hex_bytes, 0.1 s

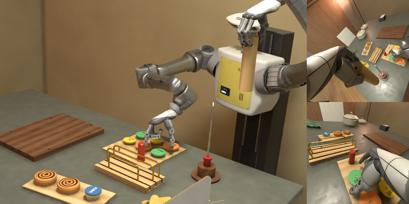R 63 764 1637, 2 91 -42, -100 0 -4, 59, tips 10 -1 134, 16 103 135, 7 47 80, -11 44 71. L 347 296 1487, 0 100 0, 93 0 37, 37, tips 14 -24 133, 26 -78 135, 6 -78 135, -11 -72 131. Base. Camera 822, 2 34 94, 100 -5 0

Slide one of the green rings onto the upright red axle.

7EA80482F80080080077F8018288008007DA800800800800800800800800800800800800800C86800800800800800800800800800800800800800800800
